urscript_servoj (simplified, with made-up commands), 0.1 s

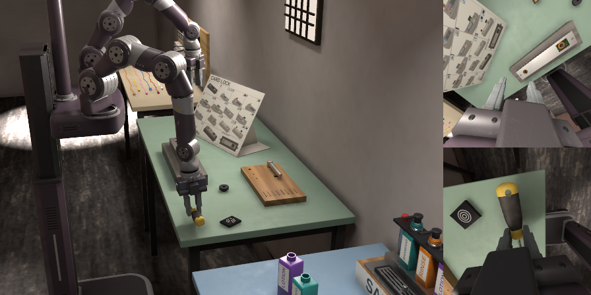R joints 38 45 45 85 -2 1 52, 334 -403 43, 5 -4 -100, -100 -4 -5, 26. L joints -8 30 -4 111 -4 42 -39, 457 140 330, 4 4 -100, -76 -64 -6, 46. Torso joints 854. Base. Camera 19 -2016 938, 23 90 -38, 97 -25 0
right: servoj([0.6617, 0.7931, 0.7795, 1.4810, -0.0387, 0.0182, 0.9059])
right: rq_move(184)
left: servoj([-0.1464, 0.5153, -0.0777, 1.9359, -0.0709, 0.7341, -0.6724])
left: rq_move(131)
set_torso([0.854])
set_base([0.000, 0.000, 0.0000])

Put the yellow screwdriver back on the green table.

right: servoj([0.6937, 0.8382, 0.7798, 1.4332, 0.0110, 0.0808, 0.8590])
right: rq_move(255)
left: servoj([-0.1460, 0.5166, -0.0777, 1.9347, -0.0717, 0.7346, -0.6721])
set_base([0.000, 0.000, -0.0001])
